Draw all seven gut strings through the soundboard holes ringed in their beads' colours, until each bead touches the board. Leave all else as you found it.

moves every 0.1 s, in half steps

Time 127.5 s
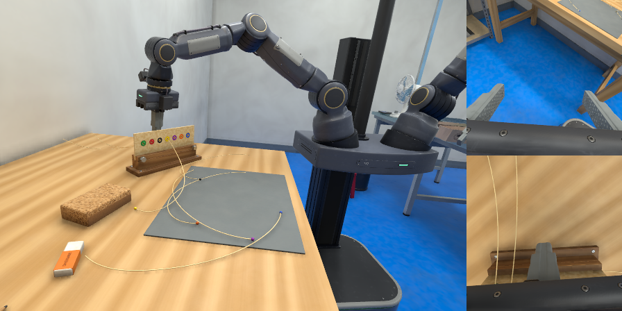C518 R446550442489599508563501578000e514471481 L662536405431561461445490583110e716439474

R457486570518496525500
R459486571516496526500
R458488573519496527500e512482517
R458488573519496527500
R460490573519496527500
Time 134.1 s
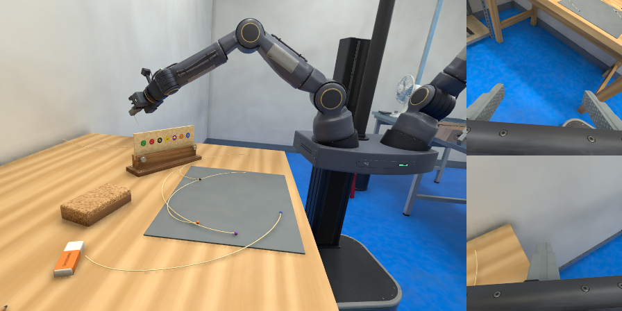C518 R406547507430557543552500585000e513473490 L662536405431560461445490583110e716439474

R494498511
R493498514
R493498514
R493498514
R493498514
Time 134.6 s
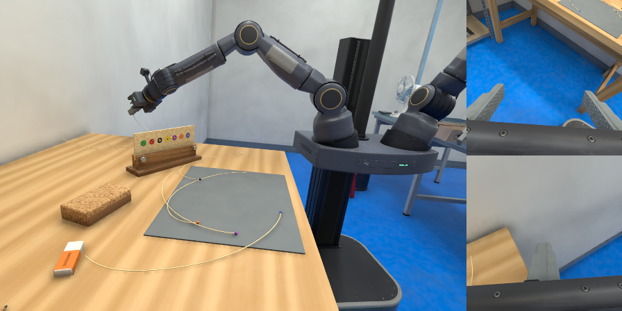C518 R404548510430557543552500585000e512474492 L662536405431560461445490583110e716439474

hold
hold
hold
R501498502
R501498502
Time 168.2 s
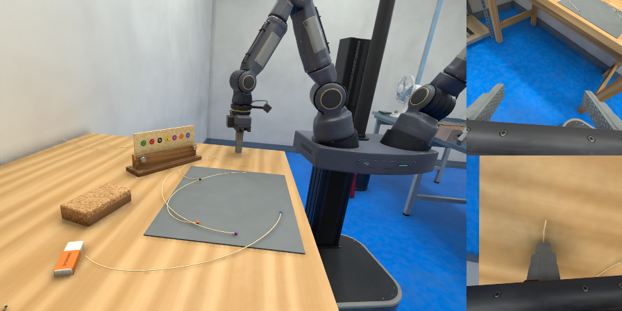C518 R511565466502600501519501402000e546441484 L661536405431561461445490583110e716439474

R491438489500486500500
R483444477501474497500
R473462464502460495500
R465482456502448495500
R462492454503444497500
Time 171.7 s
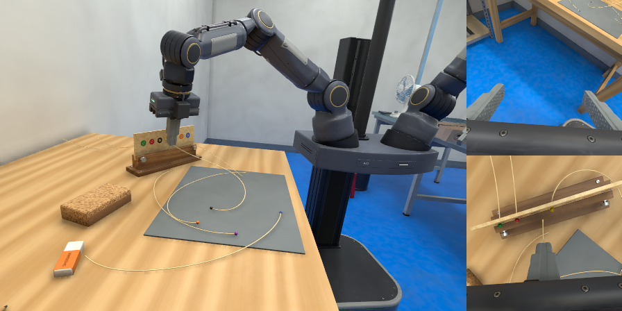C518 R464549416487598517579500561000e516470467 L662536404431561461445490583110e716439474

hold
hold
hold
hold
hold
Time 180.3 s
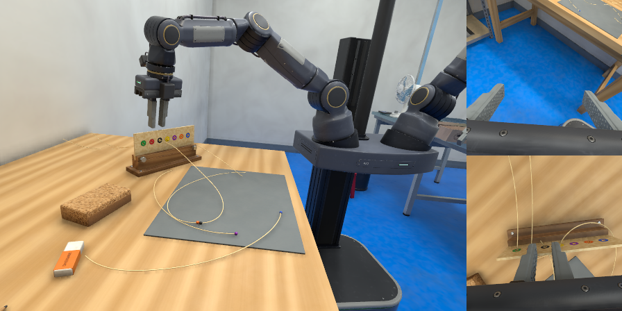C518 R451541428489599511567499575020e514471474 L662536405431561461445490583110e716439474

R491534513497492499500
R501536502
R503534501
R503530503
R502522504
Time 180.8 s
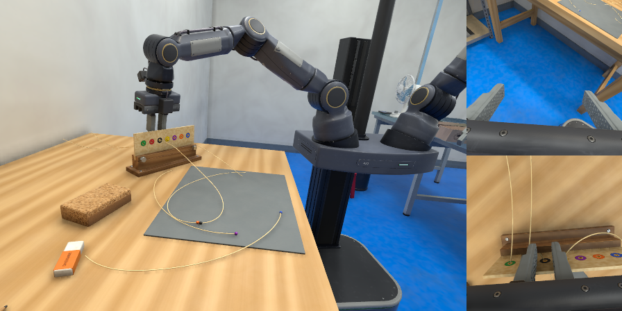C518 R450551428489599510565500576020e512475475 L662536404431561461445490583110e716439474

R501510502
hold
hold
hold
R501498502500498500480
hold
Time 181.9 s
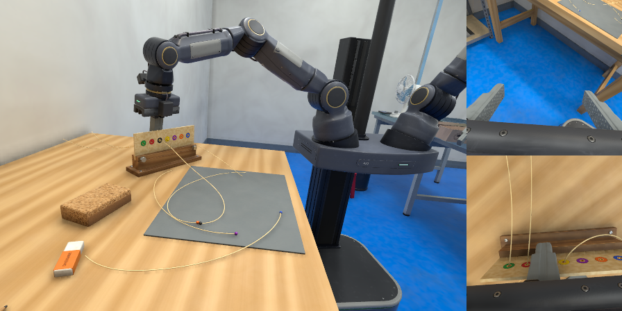C518 R450552428489599510564500577000e512475475 L662536404431561461445490583110e716439474

R477490528503500507500
R460486547508498512500
R452484559512496517500
R450484569513494520500
R453484576515494524500e510482526
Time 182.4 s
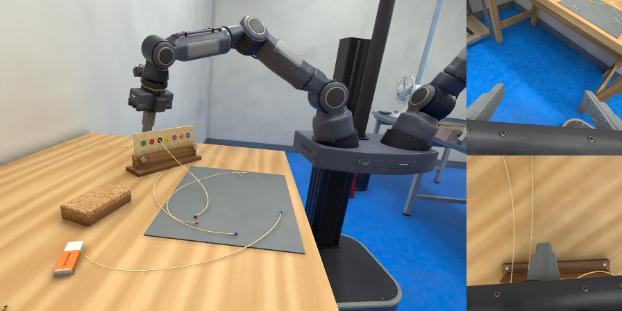C518 R440549441477596517562501579000e513473478 L662536404431561461445490583110e716439474

R455486581519492527500e510480528
R455486580519492527500
R455488580517494528500
R453490585517494528500
R452492588518494525500
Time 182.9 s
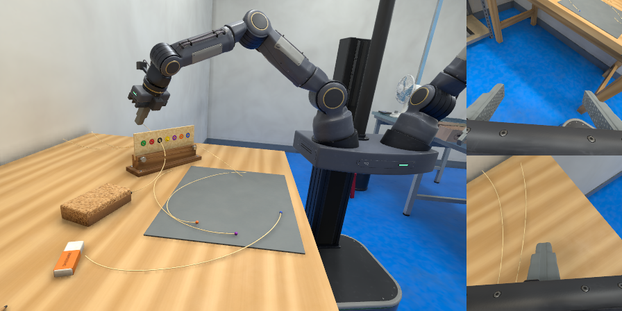C518 R427546463453583530556502583000e516468484 L662536405431560461445490583110e716439474

R447492587517494523500
R445496588515494524500
R448500585514494522500e492512521
R448502585513494520500
R447504583510496517500
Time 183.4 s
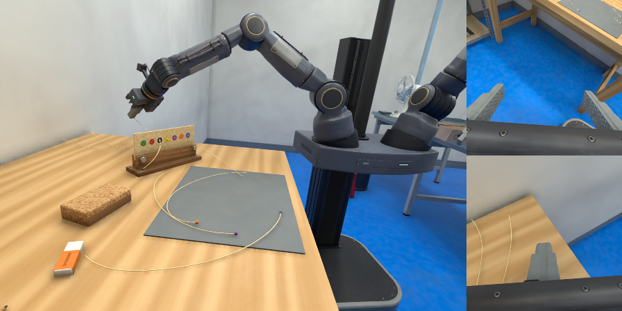C518 R412546486436566538551500586000e514470489 L662536405431561461445490583110e716439474

R451502577509496516500
R462502563508496514500
R476500539506498508500
R490498518
R499498507501500502500
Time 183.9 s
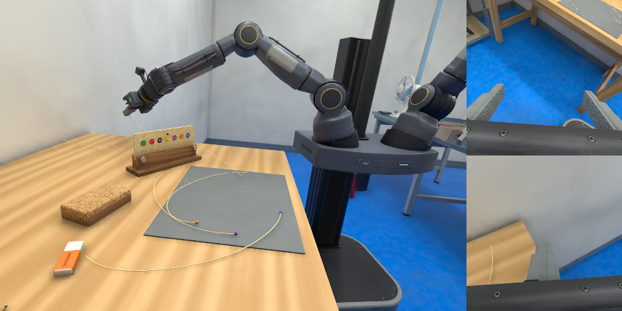C518 R403547500429558540549500587000e512475491 L662536405431560461445490583110e716439474

hold
hold
hold
R498498505
R494498511
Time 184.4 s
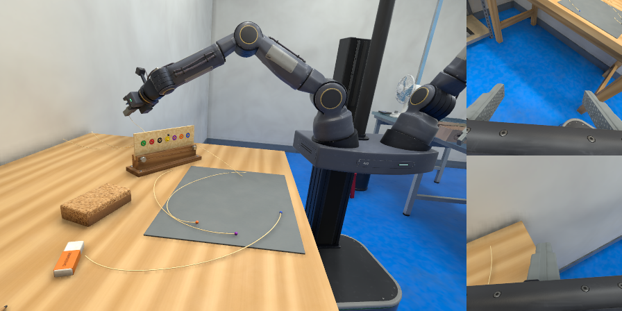C518 R402547500429557540549500587000e511475491 L662536405431560461445490583110e716439474

R491498515
R491496515
R493496514
R493498514
R493498514
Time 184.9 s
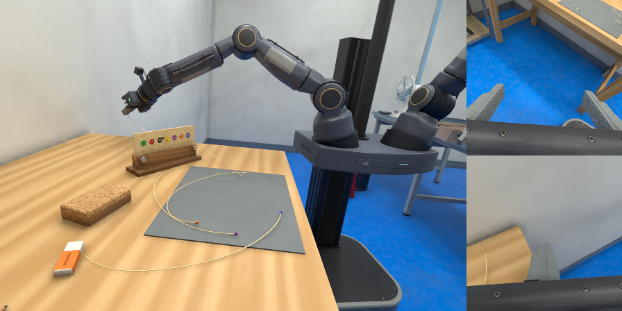C518 R400547504429557540549500587000e511477493 L662536405431560461445490583110e716439474

R493498514
R491498515
R493498514
hold
R499496503
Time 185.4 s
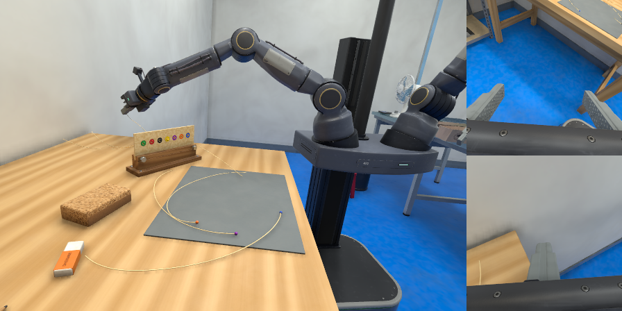C518 R398547507429557540549500587000e510479495 L662536405431560461445490583110e716439474

R501498502
hold
hold
hold
hold
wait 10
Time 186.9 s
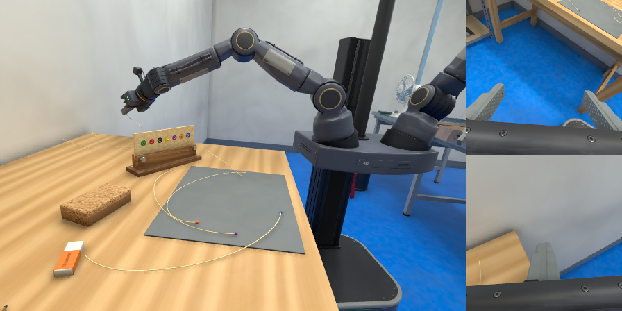C518 R398547507429557540549500587000e510479495 L662536405431560461445490583110e716439474

hold
hold
hold
hold
hold
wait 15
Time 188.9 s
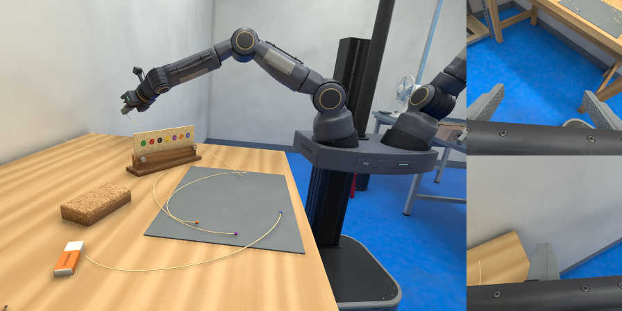C518 R398547507429557540549500587000e510479495 L662536405431560461445490583110e716439474

hold
hold
hold
hold
hold
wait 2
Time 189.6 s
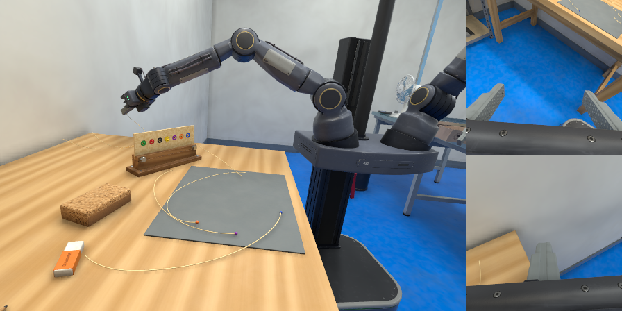C518 R398547507429557540549500587000e510479495 L662536405431560461445490583110e716439474

hold
hold
hold
hold
hold
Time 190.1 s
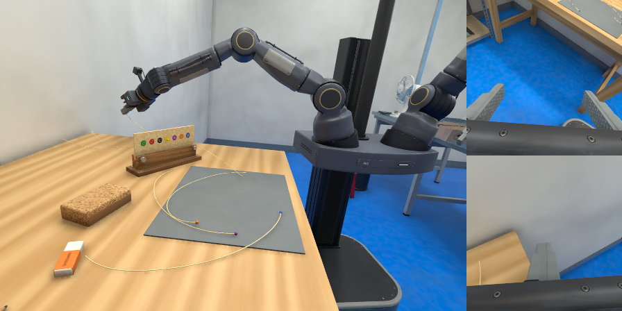C518 R398547507429557540549500587000e510479495 L662536405431560461445490583110e716439474

hold
hold
hold
hold
hold
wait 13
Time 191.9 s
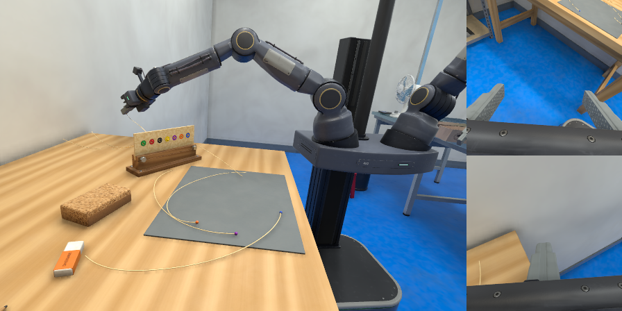C518 R398547507429557540549500587000e510479495 L662536405431560461445490583110e716439474

hold
hold
hold
hold
hold
hold
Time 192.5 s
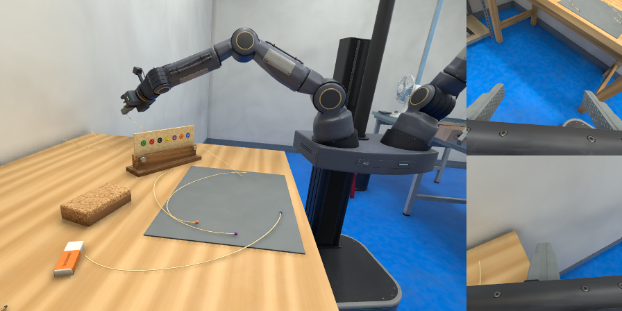C518 R398547507429557540549500587000e510479495 L662536405431560461445490583110e716439474

hold
hold
hold
hold
hold
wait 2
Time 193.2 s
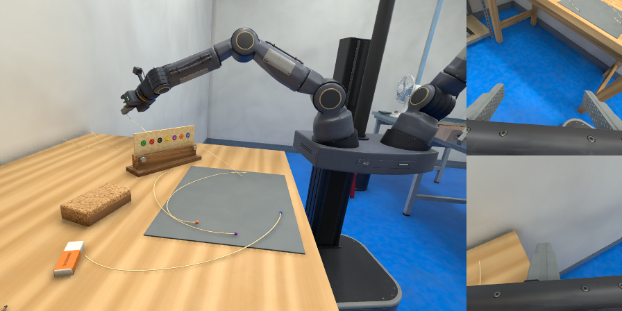C518 R398547507429557540549500587000e510479495 L662536405431560461445490583110e716439474

hold
hold
hold
hold
hold
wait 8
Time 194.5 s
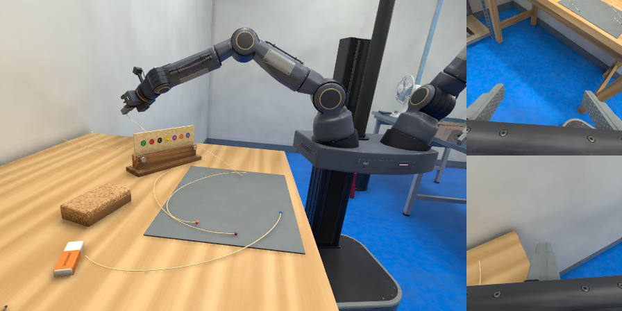C518 R398547507429557540549500587000e510479495 L662536405431560461445490583110e716439474

hold
hold
hold
hold
hold
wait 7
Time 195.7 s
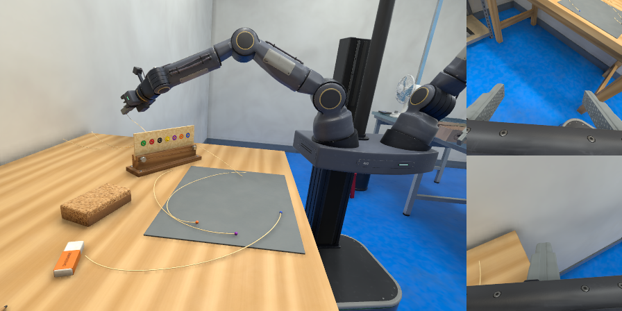C518 R398547507429557540549500587000e510479495 L662536405431560461445490583110e716439474

hold
hold
hold
hold
hold
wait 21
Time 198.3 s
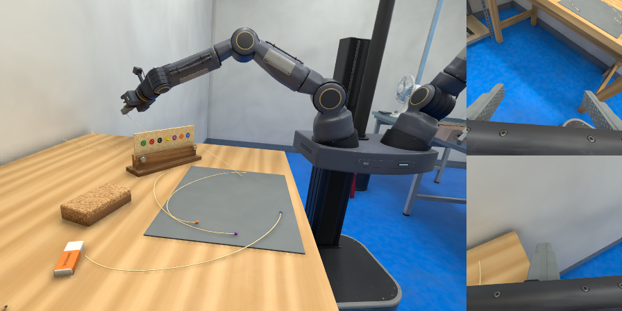C518 R398547507429557540549500587000e510479495 L662536405431560461445490583110e716439474

hold
hold
hold
hold
hold
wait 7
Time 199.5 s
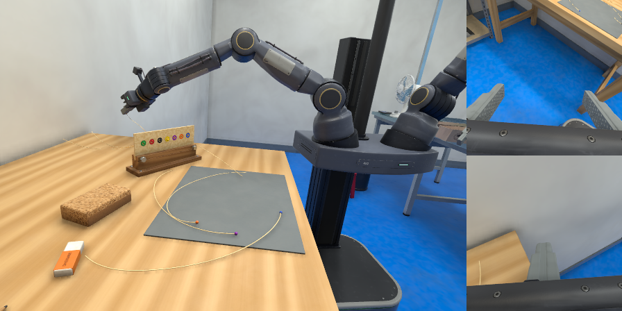C518 R398547507429557540549500587000e510479495 L662536405431560461445490583110e716439474

hold
hold
hold
hold
hold
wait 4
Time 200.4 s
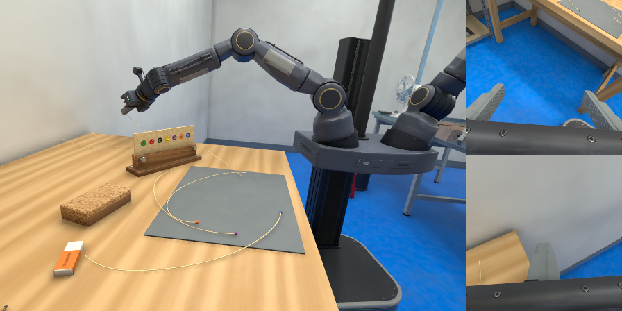C518 R398547507429557540549500587000e510479495 L662536405431560461445490583110e716439474

hold
hold
hold
hold
hold
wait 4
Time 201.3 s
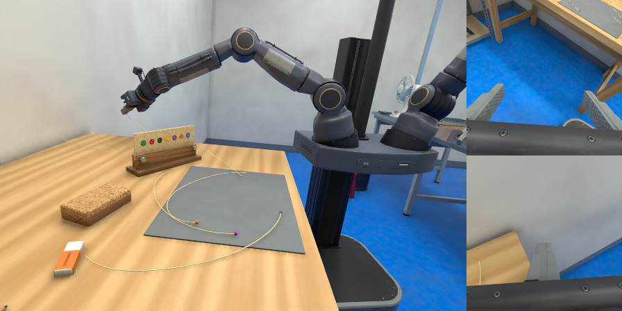C518 R398547507429557540549500587000e510479495 L662536405431560461445490583110e716439474

hold
hold
hold
hold
hold
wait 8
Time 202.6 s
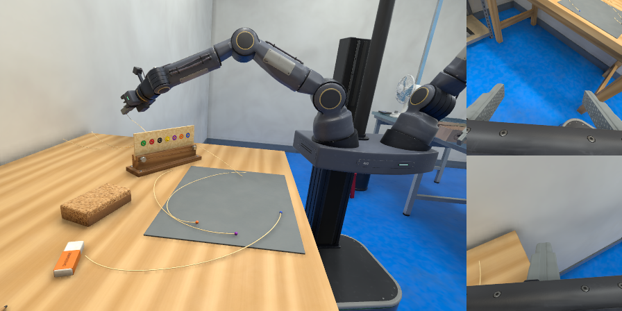C518 R398547507429557540549500587000e510479495 L662536405431560461445490583110e716439474

hold
hold
hold
hold
hold
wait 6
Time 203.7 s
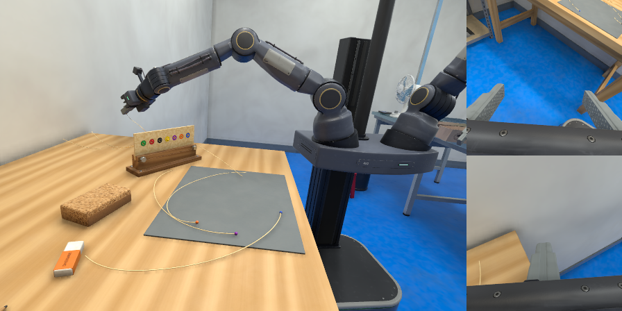C518 R398547507429557540549500587000e510479495 L662536405431560461445490583110e716439474

hold
hold
hold
hold
hold
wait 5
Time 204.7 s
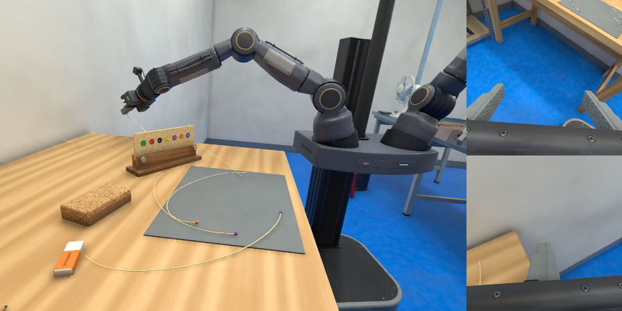C518 R398547507429557540549500587000e510479495 L662536405431560461445490583110e716439474

hold
hold
hold
hold
hold
hold
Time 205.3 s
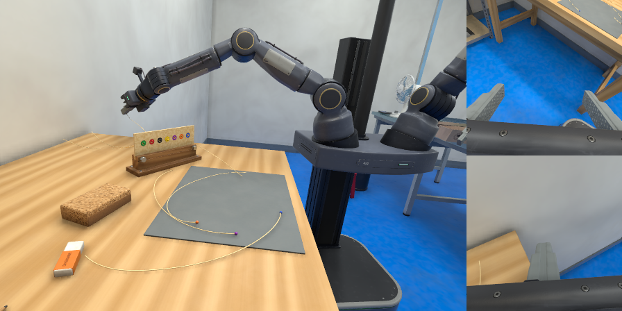C518 R398547507429557540549500587000e510479495 L662536405431560461445490583110e716439474

hold
hold
hold
hold
hold
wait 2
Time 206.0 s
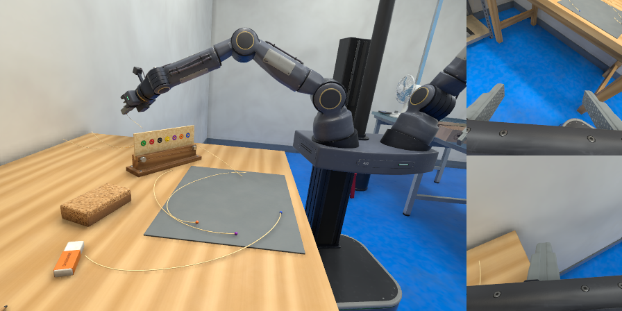C518 R398547507429557540549500587000e510479495 L662536405431560461445490583110e716439474

hold
hold
hold
hold
hold
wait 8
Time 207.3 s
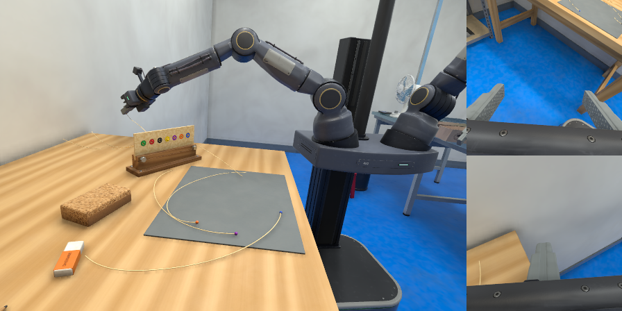C518 R398547507429557540549500587000e510479495 L662536405431560461445490583110e716439474

hold
hold
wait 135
R501498502500500500515
hold
R503498501
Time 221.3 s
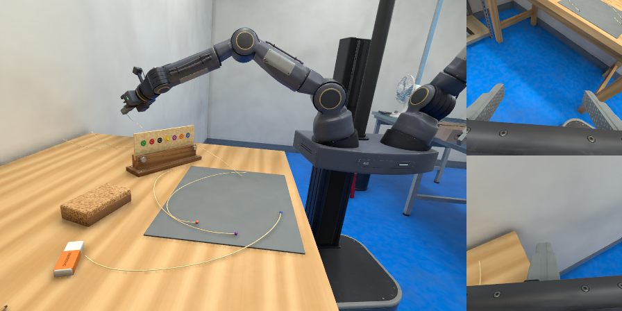C518 R398547507429558540549500587004e510480495 L662536405431560461445490583110e716439474

hold
hold
hold
hold
hold
R499490503
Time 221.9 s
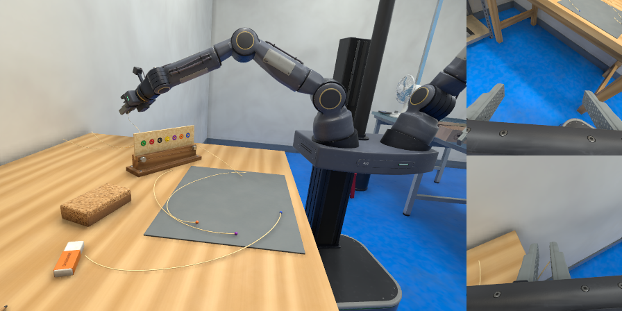C518 R398547507429558540549500587015e510479495 L662536405431560461445490583110e716439474

R495468509e503498512
R495444513500504500500e508490514
R505422506498512501500
R526422489497522499500
R555444462496534495500
